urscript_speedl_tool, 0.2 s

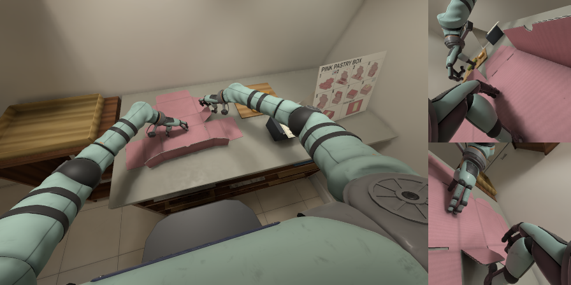R -26 539 544, -20 97 12, -86 -24 46, 30, tips 12 10 91, 13 68 91, 5 37 62. L -173 585 427, 2 100 3, -91 3 -41, 81, tips 14 8 102, 18 -89 104, 4 -89 105. Base. Head -14 53. Camera 1398, 2 85 53, 100 -2 0

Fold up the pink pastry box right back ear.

speedl(in_tool([0.000, 0.000, 0.000, 0.00, 0.00, 0.00]), a=5) # right
rq_move(157) # right
set_thumb([0.000, 0.000, 0.000]) # right
set_index([0.000, 0.000, 0.000]) # right
set_middle([0.000, 0.000, 0.000]) # right
speedl(in_tool([0.000, 0.000, 0.000, 0.00, 0.00, 0.00]), a=5) # left
rq_move(0) # left
set_thumb([0.000, 0.000, 0.000]) # left
set_index([0.000, 0.000, 0.000]) # left
set_middle([-0.004, -0.009, -0.004]) # left
set_base([0.000, 0.000, 0.00])
set_head([0.00, 0.00])
